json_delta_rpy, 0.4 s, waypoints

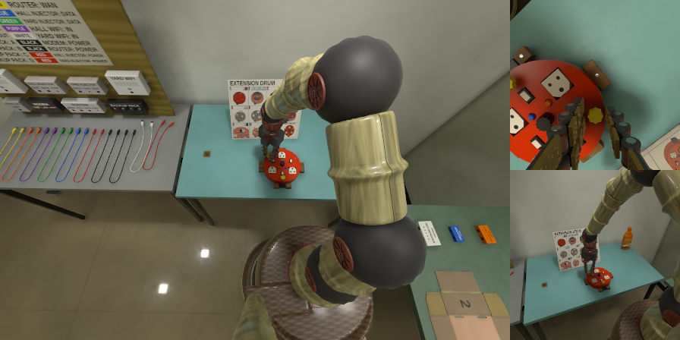R 515 86 62, 1 -1 -100, 68 73 0, 28. Base. Camera 40 187 856, 45 -4 -89, -8 -100 0

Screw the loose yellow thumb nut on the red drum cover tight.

{"arm": {"position": {"x": -0.2, "y": 0.3, "z": -0.4}, "rotation": {"roll": -0.1, "pitch": 0.2, "yaw": 9.7}, "grip": 0.07}}
